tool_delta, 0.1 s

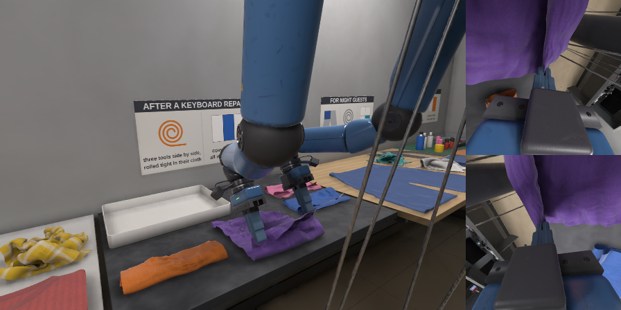R 213 311 691, 27 85 -45, -43 53 74, 2. L 55 331 574, 27 86 -44, 44 -52 -73, 3. Base. Camera 388, -1 20 98, 100 4 0

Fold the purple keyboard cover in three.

R500521502508500500501 L500488501492500500501 B500500500
